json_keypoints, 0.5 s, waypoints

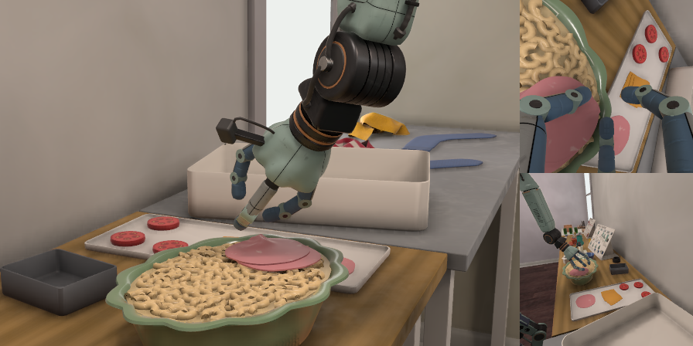R 463 28 133, 63 -25 -74, 3 -94 34, 39, tips 0 -28 147, 23 14 147, -23 14 147. Base. Camera 67 826 385, 42 -88 -23, -90 -43 0
{"arm": {"points": [387.6, 57.7, 221.5, 462.0, 55.6, 122.9, 463.7, 0.5, 142.7], "thumb": [0.0, -27.6, 146.7], "index": [23.4, 13.9, 147.0], "middle": [-23.2, 13.8, 146.9]}, "base": [0.0, 0.0, 0.000]}

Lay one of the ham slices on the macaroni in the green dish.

{"arm": {"points": [394.8, 56.3, 204.4, 469.9, 59.6, 106.4, 474.3, 4.0, 125.6], "thumb": [0.0, -27.4, 146.6], "index": [23.4, 14.0, 147.1], "middle": [-23.0, 13.8, 146.9]}}
